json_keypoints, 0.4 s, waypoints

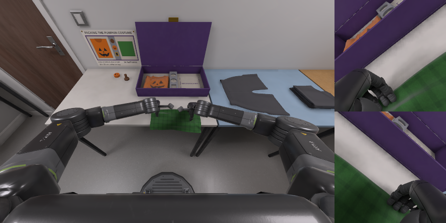R 509 -153 815, 0 0 -100, 100 0 0, 58, tips 15 10 125, 21 83 125, 4 82 125, -12 84 122, -27 86 109. L 528 65 815, 0 -1 -100, -100 0 0, 28, tips 15 -24 124, 21 -65 125, 4 -67 125, -13 -62 122, -28 -64 110. Base. Head 0 52. Camera 72 -1 1424, 61 0 -79, 0 -100 0
{"right": {"points": [508.5, -153.7, 935.2, 470.0, -153.6, 815.2, 547.5, -153.3, 815.3], "thumb": [14.9, 10.3, 124.5], "index": [21.1, 83.2, 125.3], "middle": [4.1, 82.4, 125.3], "ring": [-12.3, 83.9, 121.7], "little": [-27.3, 85.8, 109.1]}, "left": {"points": [527.6, 66.0, 934.9, 503.7, 65.2, 814.9, 551.3, 65.3, 814.9], "thumb": [15.0, -23.7, 124.0], "index": [20.8, -65.4, 125.0], "middle": [4.2, -67.3, 124.8], "ring": [-12.6, -62.1, 121.7], "little": [-27.9, -64.0, 109.5]}, "base": [0.0, 0.0, 0.000], "head": [-0.001, 0.906]}

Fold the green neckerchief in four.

{"right": {"points": [534.5, -154.1, 933.2, 494.9, -153.9, 813.3, 573.5, -153.7, 813.1], "thumb": [14.8, 11.1, 124.5], "index": [21.1, 82.8, 125.3], "middle": [4.1, 85.7, 126.2], "ring": [-12.4, 84.1, 121.7]}, "left": {"points": [550.8, 65.8, 932.8, 526.5, 65.1, 812.9, 574.9, 65.2, 812.8], "thumb": [15.4, -23.9, 124.5], "index": [21.0, -68.1, 125.6], "middle": [4.2, -67.7, 125.0], "ring": [-12.6, -62.0, 121.7]}, "base": [0.3, 0.1, 0.000], "head": [0.001, 0.906]}
